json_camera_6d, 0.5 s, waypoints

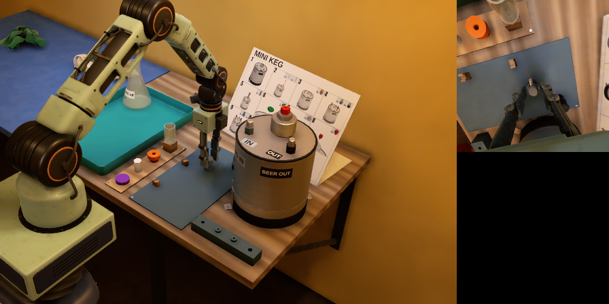R -58 16 1614, -4 80 60, 61 -45 65, 36. Base. Camera 1813, 5 -80 -60
{"arm": {"position": [-0.058, 0.016, 1.614], "rotation": [-0.793, -0.390, 0.469, 0.608, -0.453, 0.652], "gripper": 0.036}, "base": [0.000, 0.000, 0.000]}

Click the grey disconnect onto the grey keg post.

{"arm": {"position": [-0.058, 0.020, 1.617], "rotation": [-0.783, -0.397, 0.478, 0.620, -0.449, 0.643], "gripper": 0.009}, "base": [0.000, 0.000, 0.000]}
